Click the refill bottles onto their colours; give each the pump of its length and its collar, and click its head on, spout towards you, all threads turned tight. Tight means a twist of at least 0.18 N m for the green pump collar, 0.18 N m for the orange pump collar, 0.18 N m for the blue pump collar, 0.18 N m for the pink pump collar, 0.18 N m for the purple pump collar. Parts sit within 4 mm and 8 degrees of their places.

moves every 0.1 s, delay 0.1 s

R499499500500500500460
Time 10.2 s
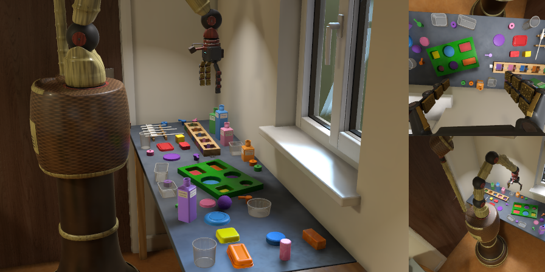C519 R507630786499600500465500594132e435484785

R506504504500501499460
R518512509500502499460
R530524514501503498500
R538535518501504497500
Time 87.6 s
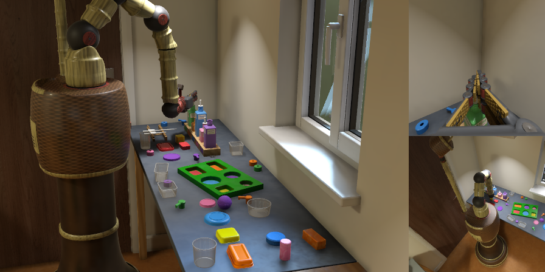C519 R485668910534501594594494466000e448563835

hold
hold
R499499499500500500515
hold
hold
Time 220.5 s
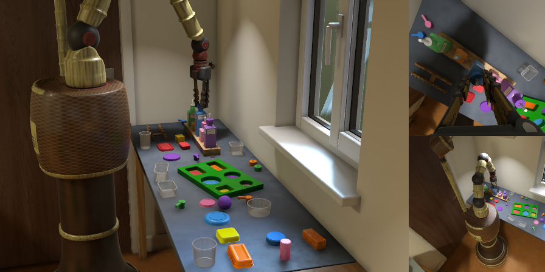C519 R494666867500600500578500438031e446510832

hold
hold
hold
hold
hold
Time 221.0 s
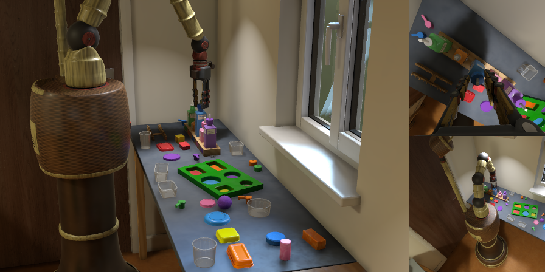C519 R494666867500600500578500438040e446510832

R499498499500476499500
R499498499500452499500
R499498499500442500500
R500498498500441500500
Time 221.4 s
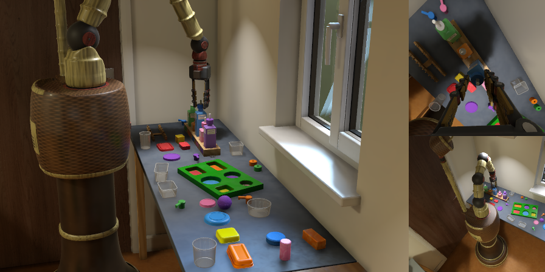C519 R494666867500600500598500478040e446510832

R500498498500441500500
R499498499500442500500
R499499499500442500500
R499499499500442500500
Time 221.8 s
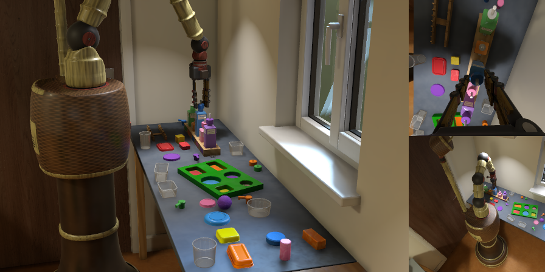C519 R494666867500600500580500560040e446510832

R499498498500442500500
R500498498500441500500
R500498498500441500500
R499499499500442500500
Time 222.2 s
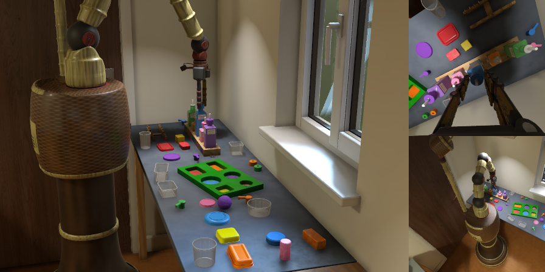C519 R494666867500600500506500600040e446510832

R499498499500442499500
R499498499500441499500
R499498499500441500500
R499499498500442500500
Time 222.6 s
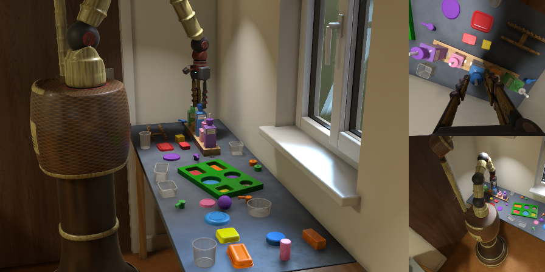C519 R494666867500600500428500569040e446510832

R500499498500442499500
R499498498500442499500
R499498499499441500500
R499498499499441500500
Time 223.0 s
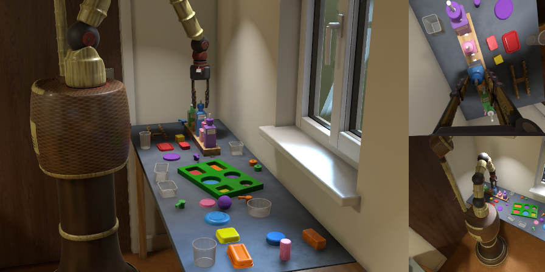C519 R494666867500600500400500491040e446510831

R499499499500442500500
R499498499500442500500
R499498498500442499500
R500498499500442499500
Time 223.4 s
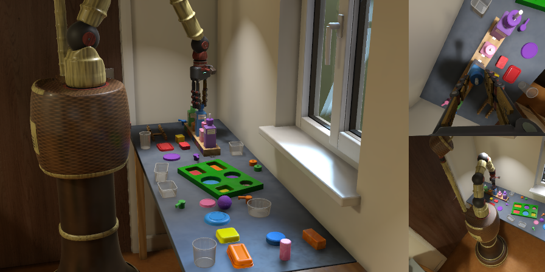C519 R494666867500600499443499418040e446510832

R499499499500441500500
R499498499500445500486
R499498498500466500500
R499498498500487500500
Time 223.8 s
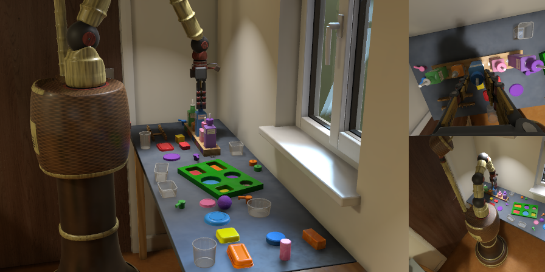C519 R494666867500600500519500402040e446510832

hold
hold
hold
hold
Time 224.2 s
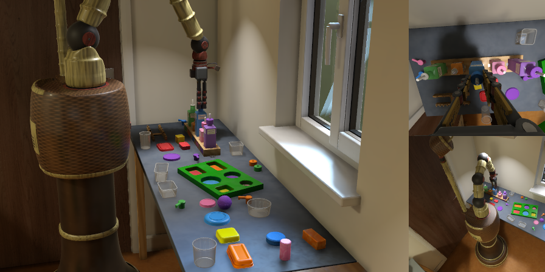C519 R494666867500600500524500403031e446510832

R500498499500501500492
hold
hold
hold
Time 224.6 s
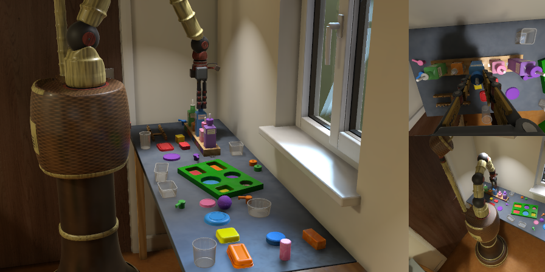C519 R494666867500600500523500403031e446510832

hold
hold
R499498499501500500504
hold
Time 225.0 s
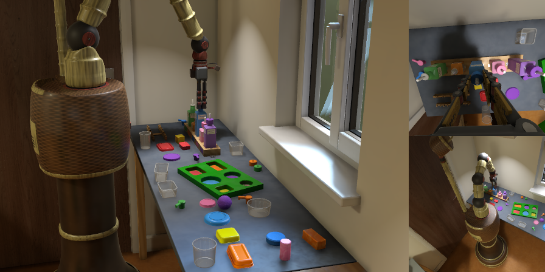C519 R494666867500600500523500403031e446510832

hold
R500498499500524500500
R500498499500548500500
R499499499501557500500
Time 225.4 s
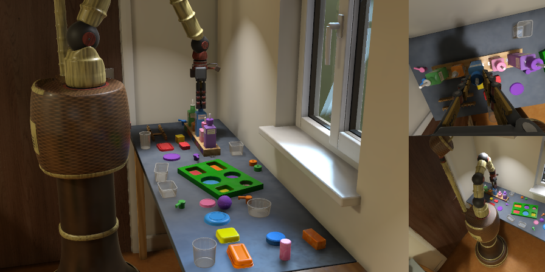C519 R494666867500600500500500400031e446510832

R499499499501558500500
R499499499501558500500
R499499498501558500500
R499499498501559500500
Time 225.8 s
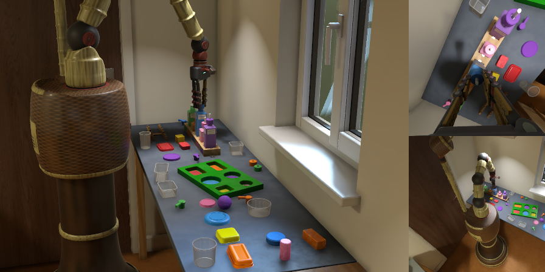C519 R494666867500600500425500434031e446510832

R499499498501559500500
R499499498500558500500
R498499498500558500500
R498499498500559500500
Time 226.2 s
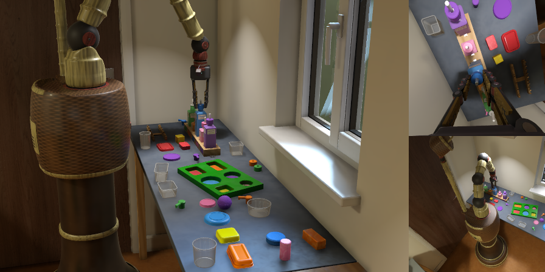C519 R495666867500600500401500515031e446510832

R498499498501559500500
R498499498501558500500
R498499499500558500500
R498499499500558501500
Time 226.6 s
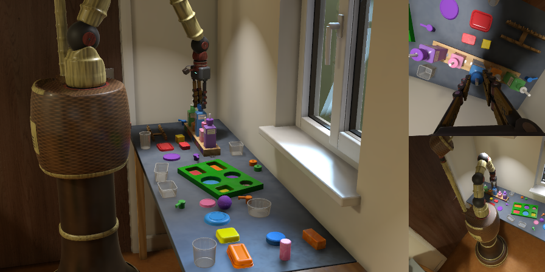C519 R495666867500600500447500585031e446510831

R498499499501559501500
R498499499501559500500
R498499499501558500500
R498499500501558501500
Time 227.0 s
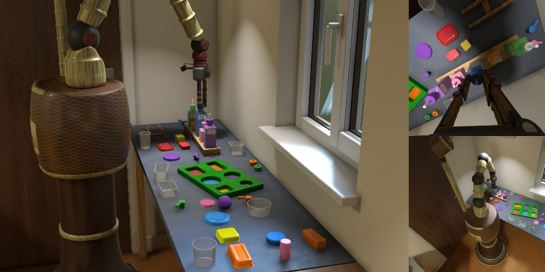C519 R495666867501600500530500595031e446510832

R498498500501558501500
R498498500501558500500
R498498500501559500500
R499498500501559500500
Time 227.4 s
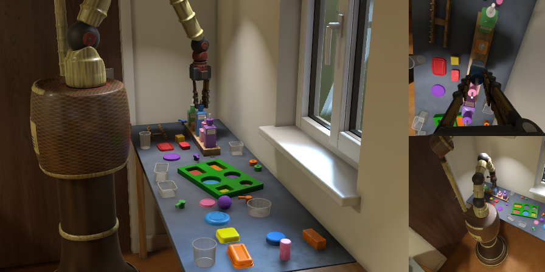C519 R495666866500600499592500539031e446510832

R499498500501558500500
R499498500501558500500
R499498500501554500510
R499498500501534500509
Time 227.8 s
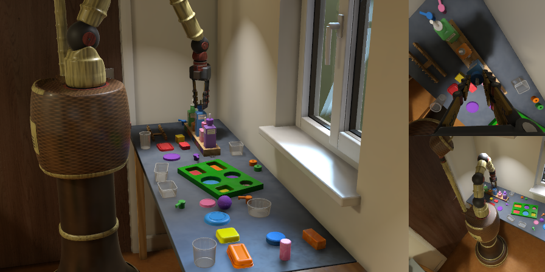C519 R494667867500600499590500456031e446511832

R499498500501513500500
hold
hold
R500498499
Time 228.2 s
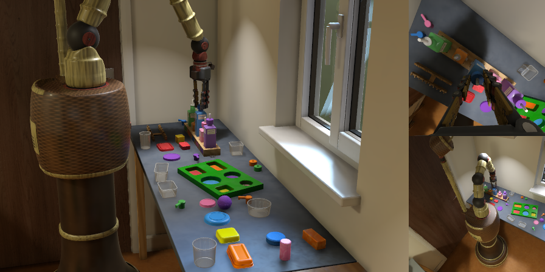C519 R494667867500600500579500438036e446511832

hold
hold
hold
hold
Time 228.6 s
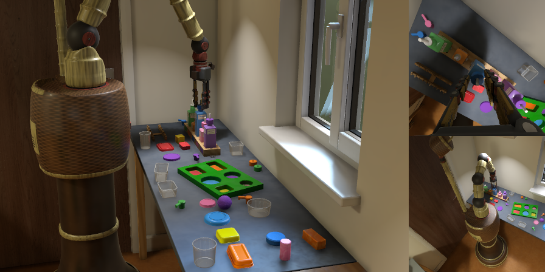C519 R494667867500600500579500439040e446511832

R499498499500476500500
R499498499500453499500
R499498499500443499500
R499498499500442500500
